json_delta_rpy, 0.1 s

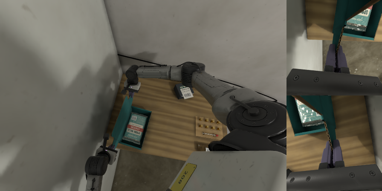R 490 -258 204, -18 38 -91, 91 42 -1, 2. L 343 61 205, 17 -39 -91, -91 -42 1, 2. Base. Head -49 66. Camera 199 -45 980, 27 -31 -91, -75 -66 0

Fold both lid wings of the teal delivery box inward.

{"right": {"position": {"x": -4.5, "y": -1.7, "z": -0.1}, "rotation": {"roll": 0.3, "pitch": -0.3, "yaw": -4.0}, "grip": 0.00}, "left": {"position": {"x": -4.2, "y": -2.2, "z": 0.0}, "rotation": {"roll": 0.1, "pitch": -0.5, "yaw": 4.0}, "grip": 0.00}}
